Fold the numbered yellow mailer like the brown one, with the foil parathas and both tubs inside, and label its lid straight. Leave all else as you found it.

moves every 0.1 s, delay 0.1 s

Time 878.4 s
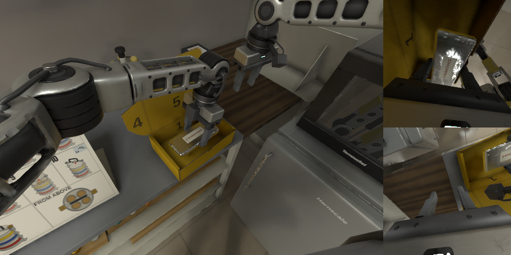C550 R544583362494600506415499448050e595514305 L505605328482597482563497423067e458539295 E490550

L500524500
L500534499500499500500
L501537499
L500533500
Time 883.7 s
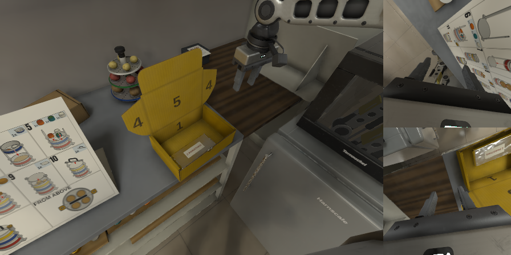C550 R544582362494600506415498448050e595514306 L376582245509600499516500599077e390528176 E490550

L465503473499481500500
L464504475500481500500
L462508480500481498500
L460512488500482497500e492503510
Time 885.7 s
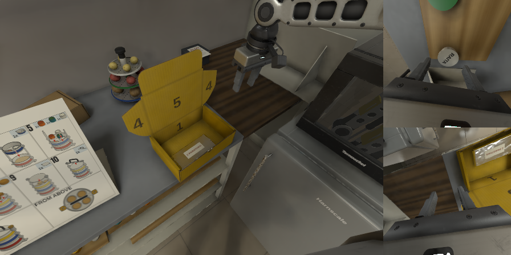C550 R544583362494600506415499448050e595515306 L336612243520598507465500594077e378531198 E490550

hold
L501507500
L502515500500500500497
L502521501
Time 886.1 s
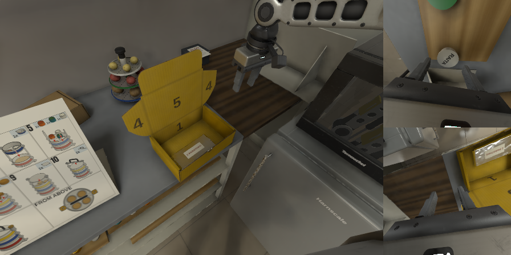C550 R544583362494600506415499448050e594515306 L336614243520598507465500594076e378531199 E490550

L502523502
L502520501
L502514501
L501507500
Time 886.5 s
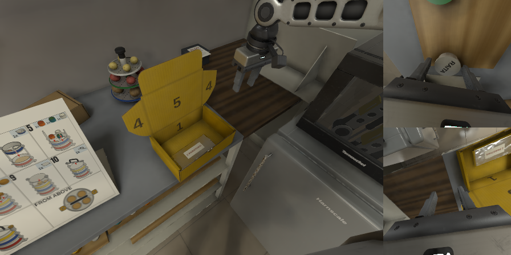C550 R544583362494600506415499448050e595515306 L337623244520598507465500594074e376531204 E490550

L500502500500500500497
hold
L500500500500500500497
hold
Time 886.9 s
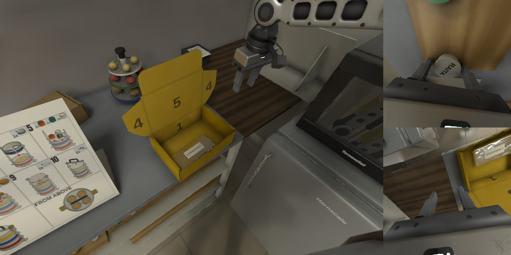C550 R544583362494600506415499448050e595515306 L337624244520598507465500594068e376531205 E490550

L500500500500500500497
hold
L500500500500500500497
hold
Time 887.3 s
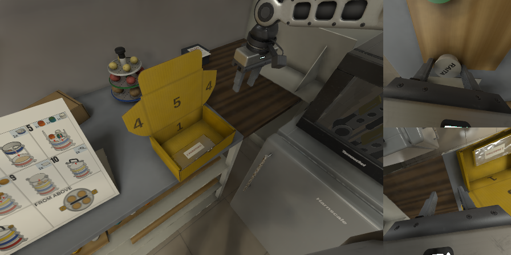C550 R544583362494600506415499448050e595515306 L337624244520598507465500594062e376531205 E490550

L500500500500500500497
hold
L500500500500500500497
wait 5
L500490500
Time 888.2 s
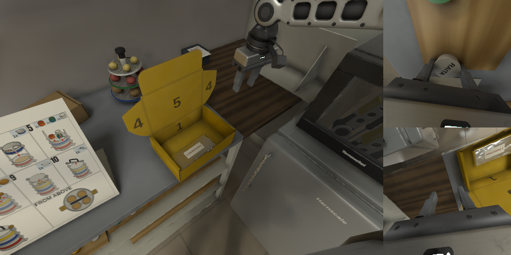C550 R544583362494600506415499448050e595515306 L337624244520598507465500594059e376531205 E490550

L499478500
L498469499
L498466497
L500466491
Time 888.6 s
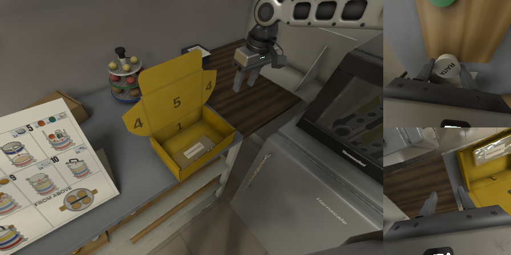C550 R544583362494600506415499448050e595515306 L336614244519598507465500594059e377531200 E490550

L503469484500501500500
L505472479500506500500
L508474477500511500500
L513475480500515500500
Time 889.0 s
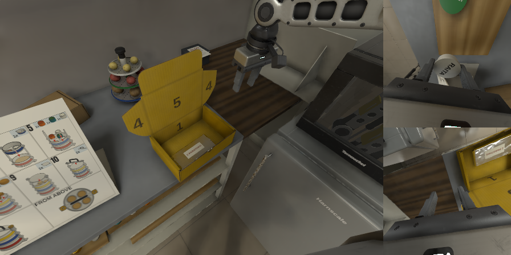C550 R544583362494600506415499448050e595515306 L338601236519598506471500596059e381530190 E490550

L518475484499518501500
L524477489499520501500
L529480493500520501500
L531483498500519501500
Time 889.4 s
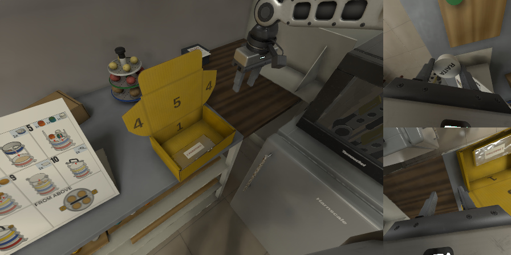C550 R544583362494600506415499448050e595515306 L347590230519598500498500600059e386527181 E490550

L531484503500519500500
L530487511500519500500
L529490517500519501500
L528492522501520501500e497502504
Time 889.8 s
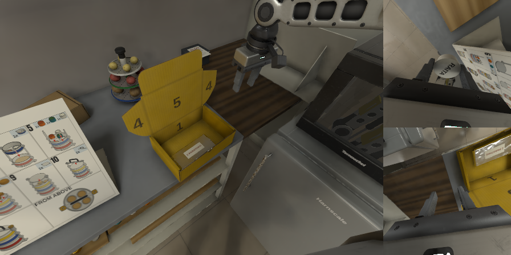C550 R544583362494600506415499448050e595515306 L360584233516599495526501596059e390525175 E490550

L527493524501520501500e493505509
L526494525501519500500
L525495526501519500500
L525496525500519501500
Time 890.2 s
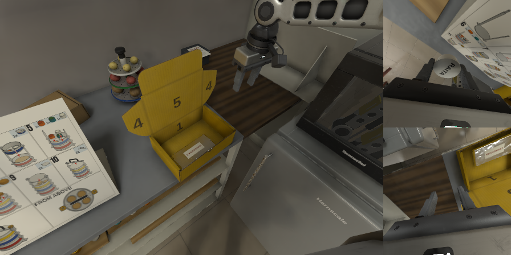C550 R544583362494600506415499448050e595514306 L371581243513599492554500584059e388525178 E490550

L525495526501519501500
L525496526501519500500
L525497526501519500500
L525497525501519500500
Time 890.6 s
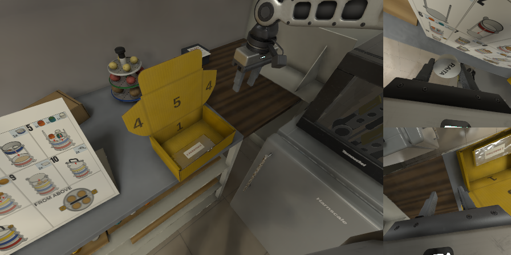C550 R544583362494600506415499448050e595514306 L382579254509599489576500565059e383525187 E490550

L526498525501519500500
L527498524501519500500
L527498524501519500500
L527499523501519500500
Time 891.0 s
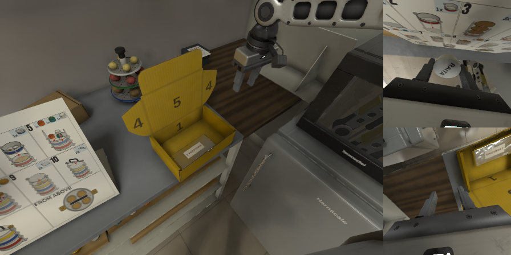C550 R544583362494600506415499448050e595514306 L394578265505599489591500541059e378526199 E490550

L528500521501519500500
L530501520501519500500
L531501519500520500500
L531502518500520500500
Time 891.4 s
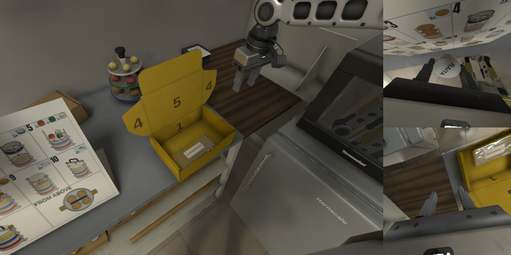C550 R544583362494600506415499448050e595514306 L406579275501599489599500512059e374527214 E490550

L531503517500519500500
L532504516500519499500e502501539
L532505515500519499500e505499539
L532505515500519500500
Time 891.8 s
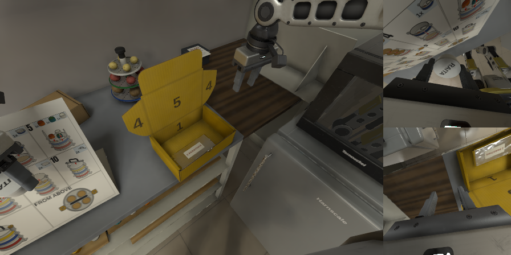C550 R544583362494600506415499448050e595514306 L420580282498599488598500483059e374528231 E490550

L533506514500519500500
L533506513499519500500
L533506513499519500500
L533506512499519500500
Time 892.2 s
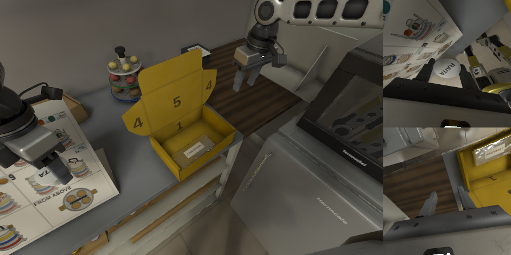C550 R544583362494600506415499448050e595514306 L435583288494599489589500455059e379529249 E490550

L534507510499519500500
L534507508500519500500
L534507506500519501500e524502533
L534508505499519501500e526500532
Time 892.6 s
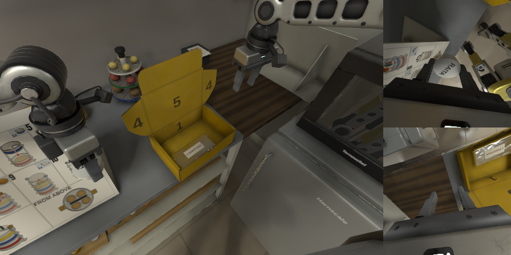C550 R544583362494600506415499448050e595514305 L449586292490599490573500431059e388532265 E490550

L535509506499520501500e529502531
L534508508499520501500e530507528
L531507508500518501500e530506524
L520505505500511500500e519503514
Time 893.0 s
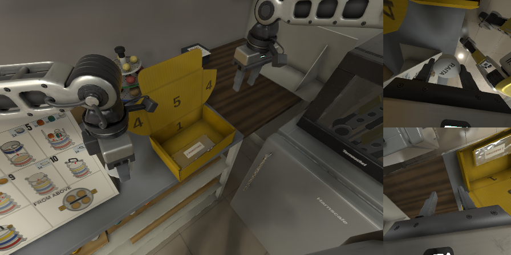C550 R544583362494600506415499448050e595514305 L464589295485599492549500413059e401533279 E490550

Le505499504
hold
hold
L513503507500508500500
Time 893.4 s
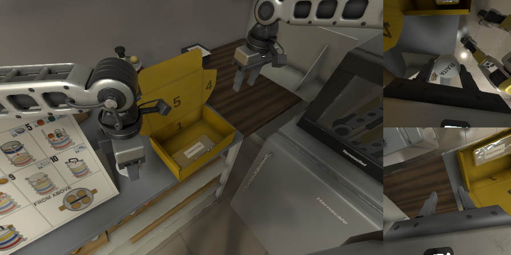C550 R544583362494600506415499448050e595514306 L468590296485599493543500410059e406533283 E490550

L526506515500516501500
L530506519499519502500
L529505521500519501500
L528505522500519501500
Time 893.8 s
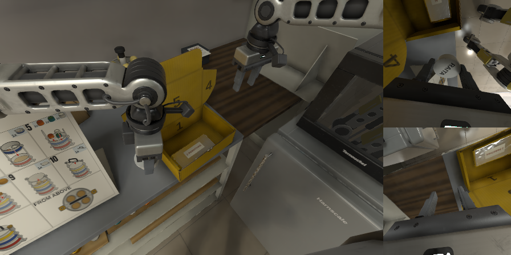C550 R544583362494600506415499448050e594514305 L478593302482598495522499402059e415534289 E490550

L528504522500520501500
L527504523501520501500
L527504524501519501500
L527504524500519501500
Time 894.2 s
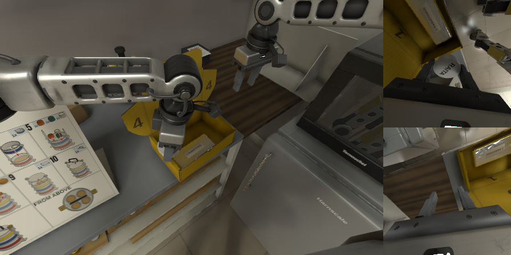C550 R544583362494600506415499448050e594514305 L490595312480598501493500400059e429534294 E490550

L526504524500520500500
L525505525501520500500
L524506526501519501500
L521508527501519501500
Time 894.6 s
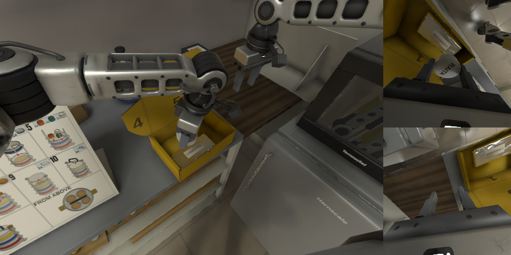C550 R544583362494600506415499448050e595514306 L501597323480598507464500407059e442534296 E490550

L518511528501520500500
L511514530501520500500
L506515530500519500500
L502512525500519500500
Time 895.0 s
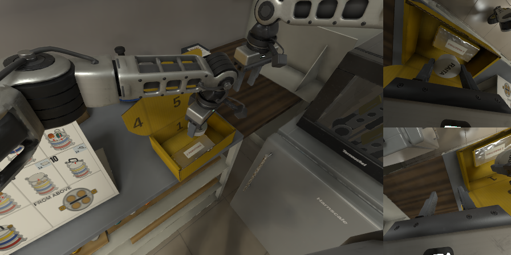C550 R544583362494600506415499448050e595514306 L507602336482597513438499421059e453535296 E490550

L501509518501518500500
L500505509501512499500
hold
hold
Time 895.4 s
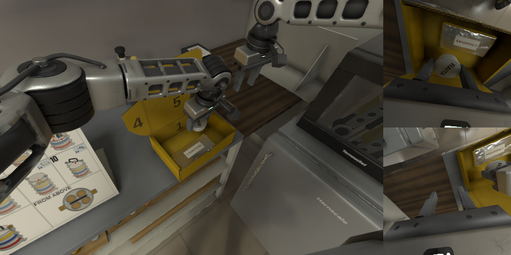C550 R544583362494600506415499448050e595514305 L508606342486597517423500436059e456537296 E490550

hold
L495509507
L490520513
L488531515
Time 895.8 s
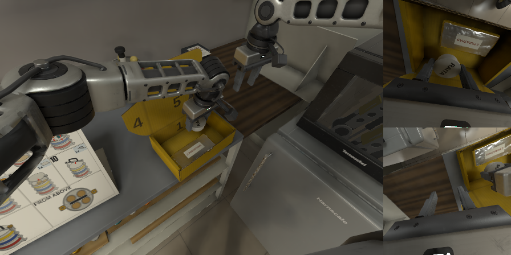C550 R544583362494600506415499448050e594514306 L506608344486597517423500436059e455538296 E490550

L489535514
L493532509500501500500
L497525503
L500515500
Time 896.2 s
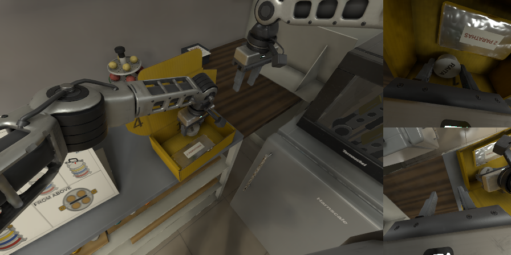C550 R544583362494600506415499448050e595514305 L502622349486598517423500436059e459546294 E490550

L501507500500500500510
hold
L500499500
hold
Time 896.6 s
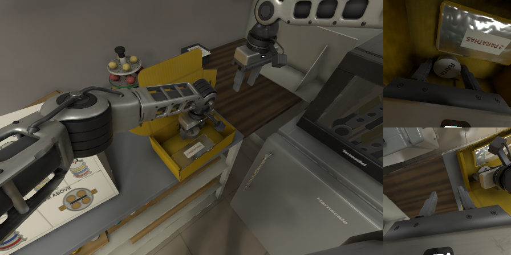C550 R544583362494600506415499448050e595514305 L503625349486598517423500437069e461548293 E490550

hold
hold
L500487500
L500473499
L504466493
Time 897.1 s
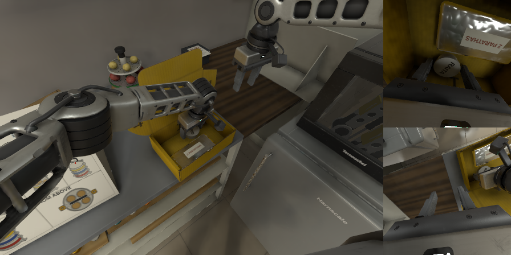C550 R544583362494600506415499448050e594514305 L503623349486598517423500437069e460547293 E490550

L509466485
L510465475
L507465465
L497470458499498499500
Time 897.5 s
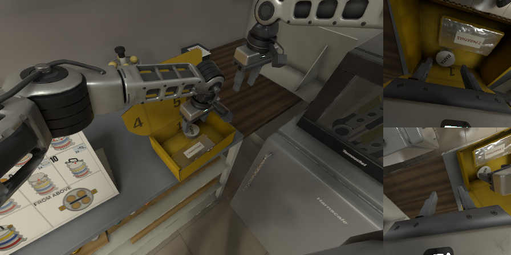C550 R544583362494600506415498448050e594514305 L506608343486598517423500437069e454538296 E490550

L485477455498496499500
L474484455497495498500
L467488458496494498500
L462491460496494498500
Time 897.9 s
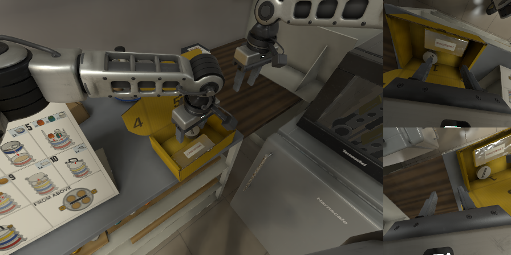C550 R544583362494600506415498448050e595514305 L500597324487598515426501433069e439531296 E490550

L460493461496494497500
L458494462496494497500
L457494464496494498500
L455493467496494497500
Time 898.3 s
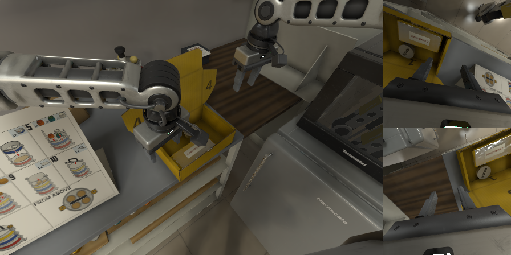C550 R544583362494600506415498448050e595514306 L483593307491599510432501427069e418530290 E490550

L453492471497493497500
L450491478497493497500
L448490484496494497500
L446490487496494497500
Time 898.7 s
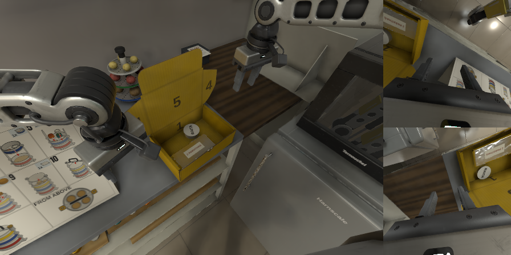C550 R544583362494600506415498448050e595514306 L463589295494600505439501421069e396528276 E490550

L446491487497494497500
L447492485498494497500
L448493482498494498500
L448494480498494498500
